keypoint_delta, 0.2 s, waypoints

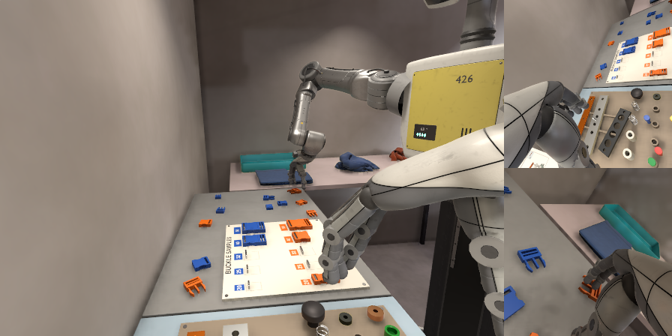R 193 355 1133, 1 100 0, -35 1 94, 70, tips 12 7 134, 26 94 136, 6 94 136, -11 43 71. L 134 158 195, 0 100 0, 74 0 -67, 104, tips 9 10 133, 25 -112 135, 6 -113 135, -11 -113 131. Base. Camera 1224, -1 23 97, 100 4 0

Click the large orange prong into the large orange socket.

R508514558503499497492499503t500499500i500500500m500500500r500501499 L500500500 B500500500
